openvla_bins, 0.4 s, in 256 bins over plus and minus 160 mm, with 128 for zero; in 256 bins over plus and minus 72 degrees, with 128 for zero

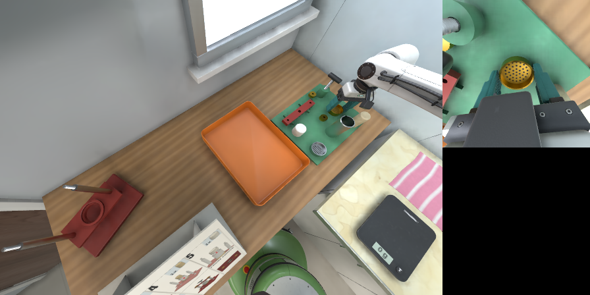R 506 -172 644, 0 36 93, 100 7 -3, 57. Base. Head -17 69. Camera 570, 0 -36 -93

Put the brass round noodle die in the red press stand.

103 116 91 128 128 128 125 128 128 128 128 128
